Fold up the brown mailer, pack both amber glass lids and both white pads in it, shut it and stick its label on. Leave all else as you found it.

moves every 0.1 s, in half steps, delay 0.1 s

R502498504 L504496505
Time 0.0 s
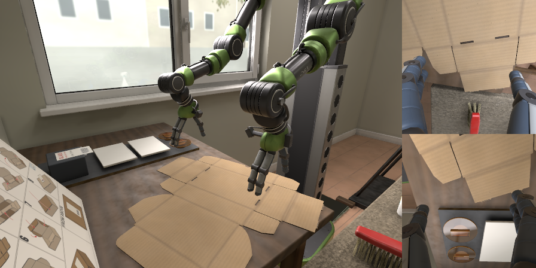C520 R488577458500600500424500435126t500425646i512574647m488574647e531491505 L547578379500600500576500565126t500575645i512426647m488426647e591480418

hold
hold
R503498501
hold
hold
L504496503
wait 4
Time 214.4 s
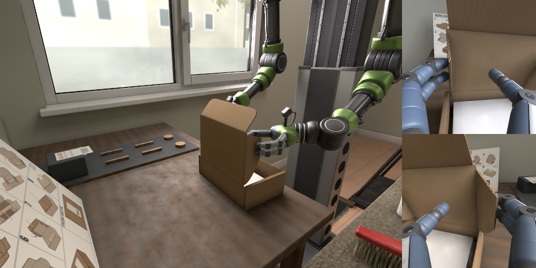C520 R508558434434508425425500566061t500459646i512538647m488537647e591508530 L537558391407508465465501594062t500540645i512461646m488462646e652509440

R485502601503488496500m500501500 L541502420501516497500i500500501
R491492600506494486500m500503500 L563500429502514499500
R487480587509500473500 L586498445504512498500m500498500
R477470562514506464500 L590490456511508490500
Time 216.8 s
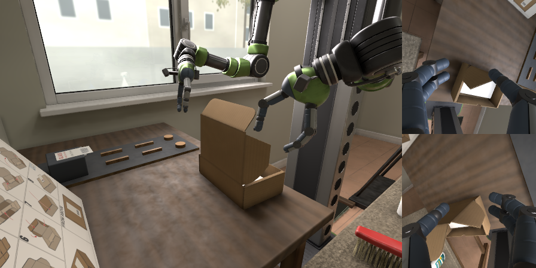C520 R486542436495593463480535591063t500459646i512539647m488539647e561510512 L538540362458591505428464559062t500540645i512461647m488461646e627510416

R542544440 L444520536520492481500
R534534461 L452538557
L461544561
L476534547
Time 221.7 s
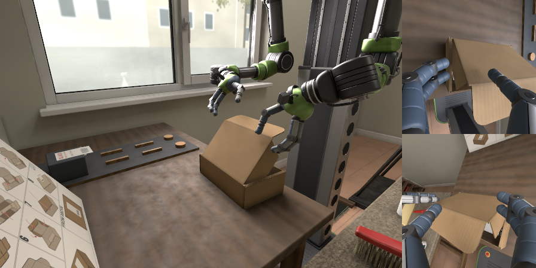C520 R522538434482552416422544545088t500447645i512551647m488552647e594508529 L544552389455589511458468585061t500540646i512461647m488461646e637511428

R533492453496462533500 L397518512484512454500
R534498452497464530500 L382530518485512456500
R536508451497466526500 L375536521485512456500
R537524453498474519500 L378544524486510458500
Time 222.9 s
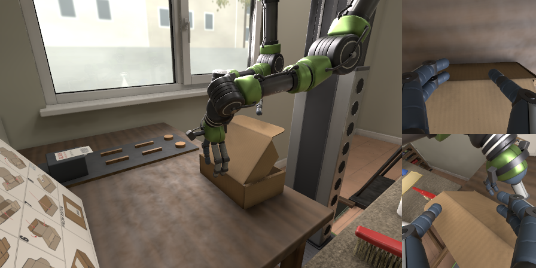C520 R533544420494547412405526520088t500447645i512551647m488552647e585510528 L509582401500600500462500592062t500540646i512461647m488461646e593500412

L510530506
hold
hold
hold
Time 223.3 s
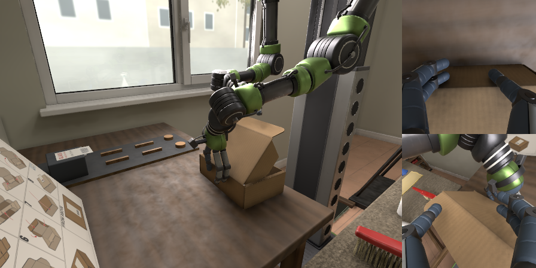C520 R533544420494547412405526520088t500447645i512551647m488552647e585510528 L510586401500600500461500592062t500540646i512461647m488461646e593500412

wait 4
R502500499
hold
hold
hold
R512510507506504508500
R522522514511508514500 L504498500500498500500
R532534520516510523500
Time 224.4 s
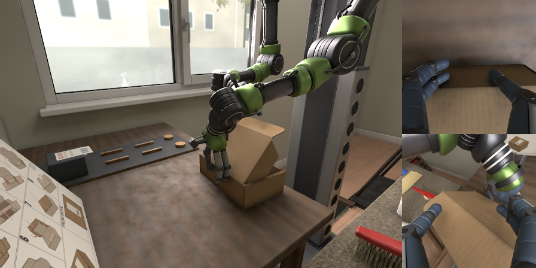C520 R533545420492548413405524522088t500447645i512551647m488552647e586509530 L510586401500600500461500592062t500540646i512461647m488461646e594500412

R533536522518508527500
R535538521520504532500 L504498500
R533538517522500536500
R528540513521500539500
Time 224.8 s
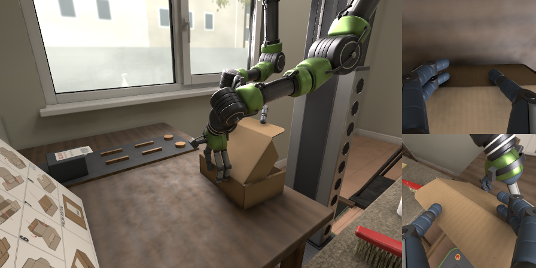C520 R538552423481555419404507527088t500447645i512551647m488552647e590507537 L510586401500600500461500592062t500540646i512461647m488461646e594500412

R522538509520504541500
R517536507518508542500
R514534506518510542500
R511532504516512541500
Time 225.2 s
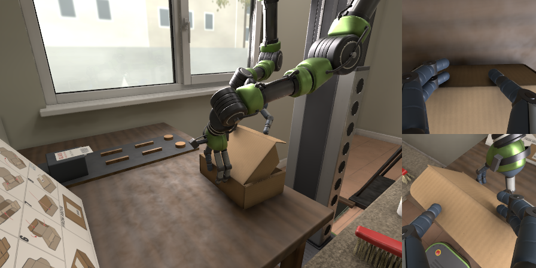C520 R541558425466558426406482529089t500446645i512551647m488552647e588506544 L510586401500600500461500592062t500540646i512461647m488461646e594500412

R511532504516514541500t500502501
R506530499513518540500
R501524497509522540500t500503501
R495518494505526538500t500504501
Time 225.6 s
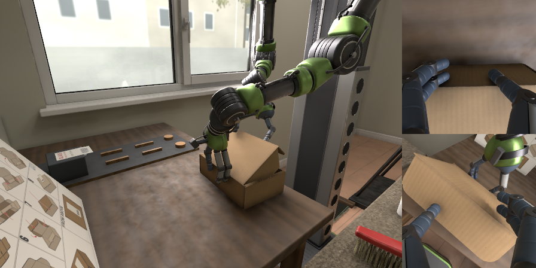C520 R542563426448555434415459534090t500445645i512551647m488552647e581505548 L510586401500600500461500592062t500540646i512461647m488461646e594500412

R493512490501528535500
R494508492499522525500t500505500
R497502495
Rt500504500
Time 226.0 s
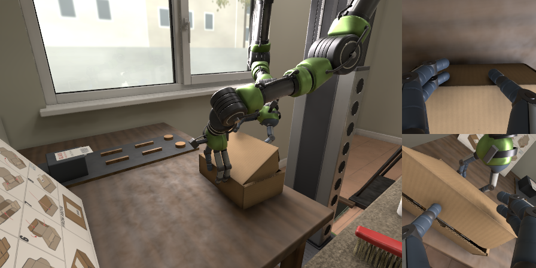C520 R541565425431545443428446544088t500447646i512551647m488552647e575506547 L510586401500600500461500592062t500540646i512461647m488461646e594500412

hold
hold
hold
R499512503502506504500
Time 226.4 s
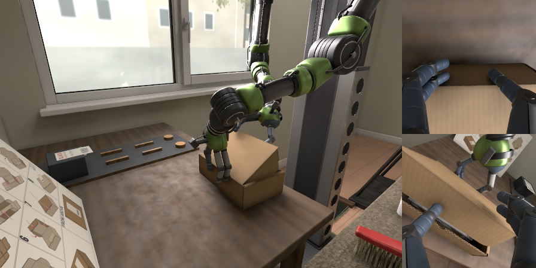C520 R541565425430544443429445545087t500448645i512551647m488552647e575506546 L510586401500600500461500592062t500540646i512461647m488461646e594500412

R502520504500510504500
R504526507498514501500
R505526511495516494500 Lm500499501
R507526514490516485500
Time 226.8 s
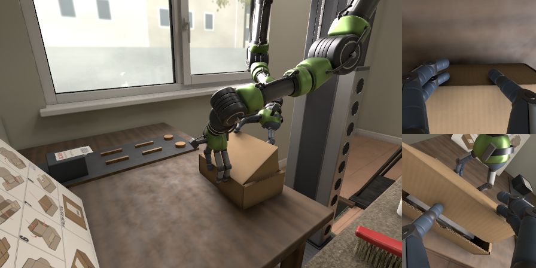C520 R541568425427543446432445548086t500449645i512551647m488552647e573507545 L510586401500600500461500592062t500540646i512461647m488461646e594500412

R508522516488514479500t500501501
R504518513490510480500m500499500
Rt500501500
Rm500498500
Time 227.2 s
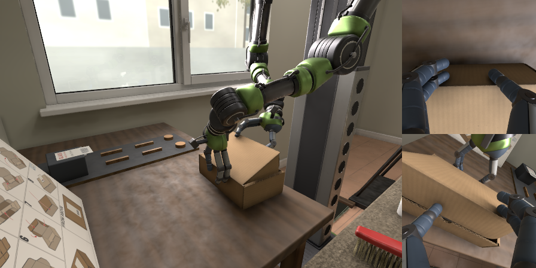C520 R543571427428547448430454555088t500447646i512551647m488553647e573507546 L510586401500600500461500592062t500540646i512461647m488461647e594500412

Lm500500499
Rt500501500
hold
hold
R502506508497494490500 Lt500501500
